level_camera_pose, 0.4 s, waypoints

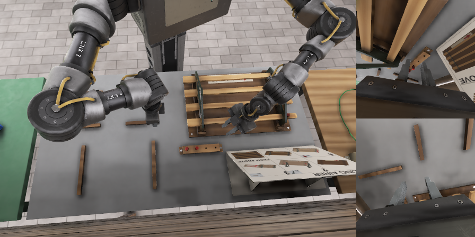R -82 771 298, -1 100 0, -7 0 100, 48. L 225 804 263, -39 91 -17, 41 1 -91, 28. Base. Camera 920, 2 93 36, 100 -2 0
R479693324499600500493500600048 L556701316461591483541501409028 B500500500

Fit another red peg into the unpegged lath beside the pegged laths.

L529712302463591480549501413028
